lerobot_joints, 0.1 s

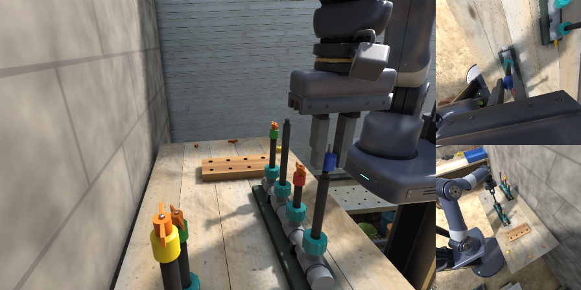R joints -41 37 63 0 80 132, 450 345 243, 0 0 -100, 100 0 0, 21. Torso joints 514. Base. Camera 628 636 401, -7 -92 -39, -99 10 -4
{"j1.pos": -41.4, "j2.pos": 37.0, "j3.pos": 63.4, "j4.pos": 0.0, "j5.pos": 79.7, "j6.pos": 131.5, "grip.pos": 19, "t1.pos": 513.7, "forward.pos": 0.0, "left.pos": 0.0, "turn_left.pos": 0.0}

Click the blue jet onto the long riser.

{"j1.pos": -41.4, "j2.pos": 37.3, "j3.pos": 63.9, "j4.pos": 0.0, "j5.pos": 78.9, "j6.pos": 131.5, "grip.pos": 11, "t1.pos": 513.7, "forward.pos": 0.0, "left.pos": 0.0, "turn_left.pos": 0.0}
